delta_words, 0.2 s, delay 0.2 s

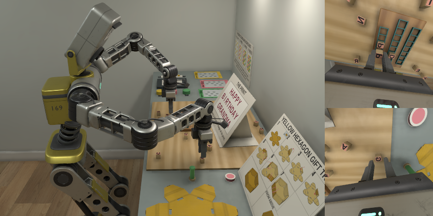R 145 729 1099, 0 100 0, 16 0 -99, 28. L 24 711 1479, 0 100 0, -1 0 -100, 19. Base. Camera 790, -1 43 90, 100 3 0

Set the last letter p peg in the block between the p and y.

R right 1 down 8 away 1 cw 1 L down 9 near 1 cw 1 close 5 B500500500
